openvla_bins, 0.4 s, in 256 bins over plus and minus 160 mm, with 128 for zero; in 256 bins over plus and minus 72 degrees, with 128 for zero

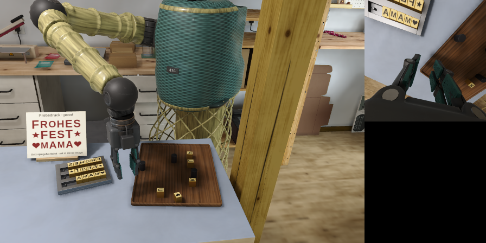R -165 134 842, -3 88 47, 90 -17 39, 34. Base. Camera 1460, 4 -88 -47

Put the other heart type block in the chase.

176 132 122 144 178 157 78 128 128 128
